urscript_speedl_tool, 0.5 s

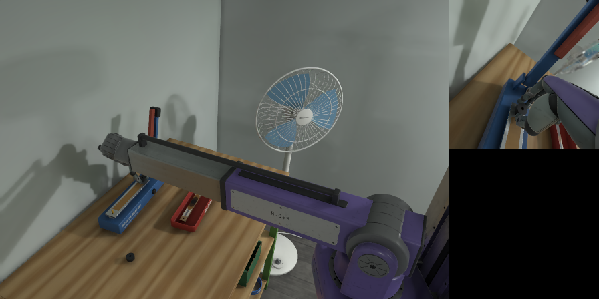R -274 779 964, -1 100 0, 56 1 83, 16, tips 14 31 122, 25 62 123, 6 62 122, -8 28 66, -16 31 57. Base. Camera 860, 2 56 83, 100 -4 0

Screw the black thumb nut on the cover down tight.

speedl(in_tool([0.000, 0.002, -0.001, 0.00, 0.00, 0.08]), a=5)
rq_move(251)
set_thumb([0.001, -0.012, 0.006])
set_index([-0.001, 0.006, 0.002])
set_middle([0.000, 0.008, 0.003])
set_ring([-0.001, 0.001, -0.003])
set_little([-0.001, -0.001, -0.002])
set_base([0.000, 0.000, 0.000])
